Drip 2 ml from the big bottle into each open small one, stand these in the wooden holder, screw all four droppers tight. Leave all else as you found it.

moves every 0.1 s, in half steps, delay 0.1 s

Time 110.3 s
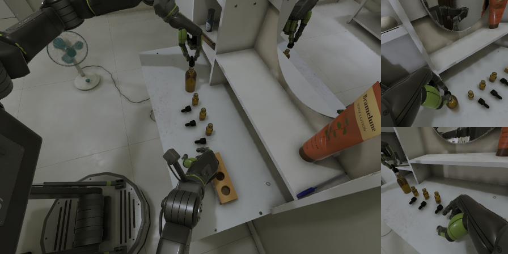C559 R507635308470574559589501545017t515524624i515569625m506543574r490540566l478539560e478599195 L505604389509594466401505487000t515464625i516441626m506456572r490460564l479461559e405582405

L501400496499500503500e532466493
L504416482
L512446454501502502500
L519480430501506502500
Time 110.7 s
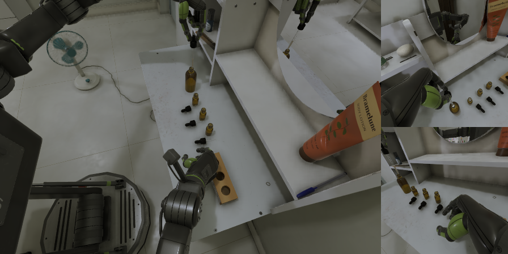C559 R507635307470574559589501545017t515524624i515569625m506543574r490540566l478539560e478599195 L506585386508593465401503487000t515464625i516441626m506456572r490460564l479461558e412576403

L524510414500514500500
L524528409500522500500
L524536408500526500500
L522538410500526500500
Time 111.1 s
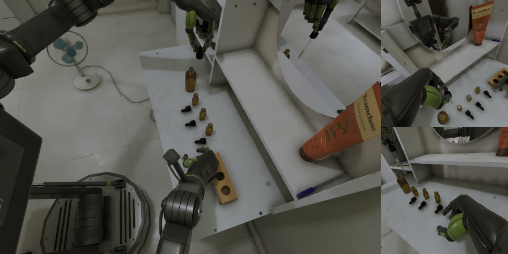C559 R507635307470574560589501545017t515524624i515569625m506543574r490540566l478539560e478599195 L512588368503593465400503500000t515464625i516441626m506456572r490460564l479461558e421579400

L519542418500524500500e534512482
L515538438497518499500e526514485
L507530464497510499500e514516491
L501520485
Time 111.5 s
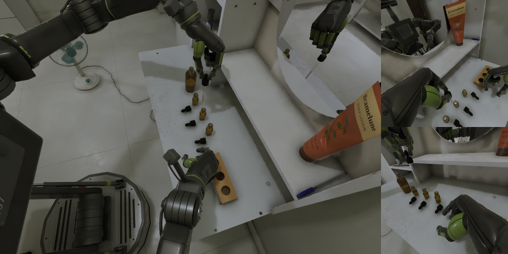C559 R507635307470574559589501545017t515524624i515569625m506543574r490540566l478539560e478599195 L515596353497593464401503515000t515464625i516441626m506456572r490460564l479461558e426581397

hold
L499500498
hold
hold
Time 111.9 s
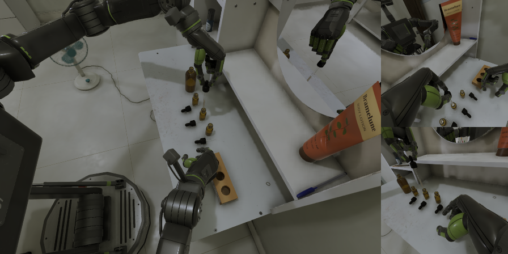C559 R507635307470574559589501545017t515524624i515569625m506543574r490540566l478539560e478599195 L516600352497593464401503516000t515464625i516441626m506456572r490460564l479461558e427582396

L501500497501500502500
L504504499501500504500
L504510499501500504500
L502514499
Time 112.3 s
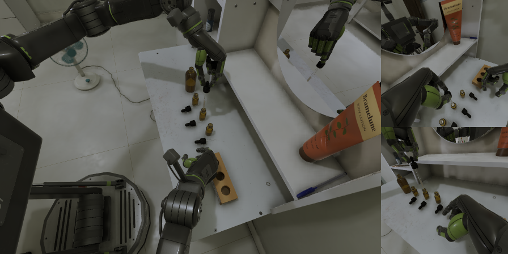C559 R507635307470574560589501545017t515524624i515569625m506543574r490540566l478539560e478599195 L517601352495593464401501516000t515464625i516441626m506456572r490460564l479461558e428583396

L501514497501500502500
L499508498
hold
L497500499
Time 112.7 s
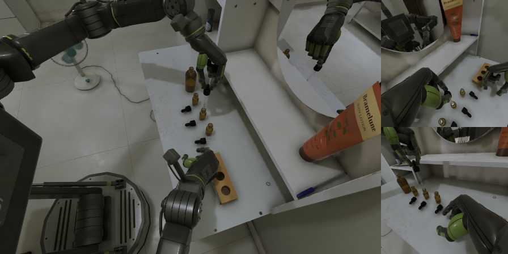C559 R507635307470574560589501545017t515524624i515569625m506543574r490540566l478539560e478599195 L517604352494593464401500516000t515464625i516441626m506456572r490460564l479461558e428583395

hold
hold
L499496498499500498500t501497499i500503499
L497496497t501492498i501507498m500500499r500500499
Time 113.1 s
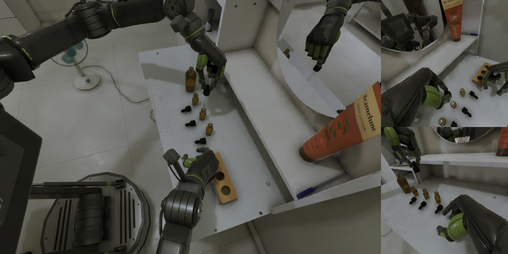C559 R507635307470574560589501545017t515524624i515569625m506543574r490540566l478539560e478599195 L517604352494593464401500516000t515464625i516441626m506456572r490460564l479461558e428584396

L497498497501500496500t502487496i502512496m500500497r500500497l500500498
L497498499500500494500t501487495i502512495m500500497l501499498
L497498499500500494500t501488495i502512495m500500497r500500497l501499498
L497496499501500496500m500500497r500500497l501499498
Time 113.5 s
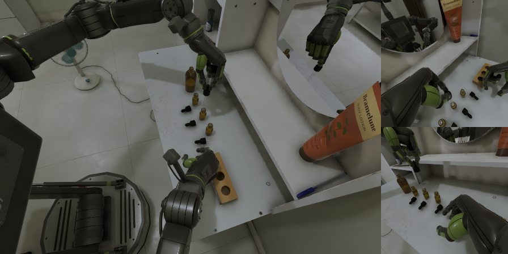C559 R507635307470574560589501545017t515524624i515569625m506543574r490540566l478539560e478599195 L517604352497593464401503516000t515460623i516445624m506456570r490460562l479460556e426584396

L497484499t501489496i502511496m500500497l500500498
L497466503m500500497r500499497l500500498
L492444520
L486428539m500500497l500499498
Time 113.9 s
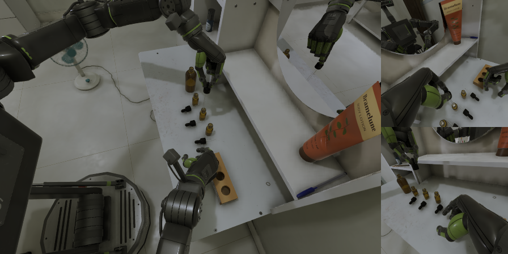C559 R507635307470574560589501545017t515524624i515569625m506543574r490540566l478539560e478599195 L517601352499593464401505516000t515460623i516445625m506456566r490459559l479460553e426583397

L481424555500496500500r499499498
L474434566500492500500
L468458579500482500500m500499499r500499499l500499499
L462480587500470500500e444490528
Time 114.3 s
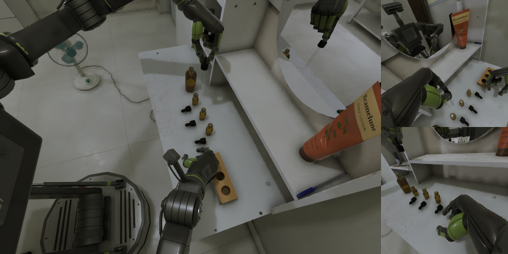C559 R507635307470574560589501545017t515524624i515569625m506543574r490540566l478539560e478599195 L512585366501593464401505511000t515460623i516445625m506456564r490458556l478459552e421577400

L461494589500468500500e439494525
L464500582502472499500e443496519
L475506557502482499500
L486510532500492500500
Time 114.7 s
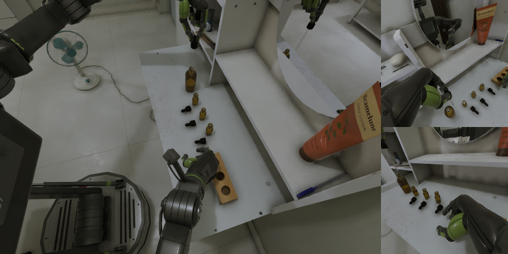C559 R507635308470574559589501545017t515524624i515569625m506543574r490540566l478539560e478599195 L505584383508593465401505491000t515460623i516445625m506455563r490458556l478458551e411576404

L494508515
hold
hold
hold
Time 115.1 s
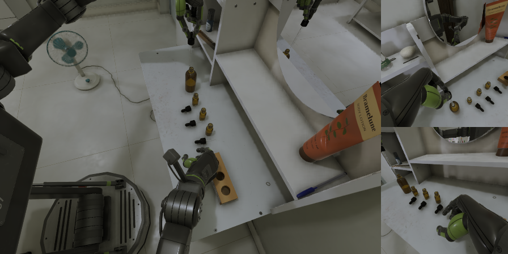C559 R507635307470574560589501545017t515524624i515569625m506543574r490540566l478539560e478599195 L504586388509593465401505487000t515460623i516445625m506455563r490458556l478458551e408577405

hold
L502500499
L506506500
L507512502501500502500
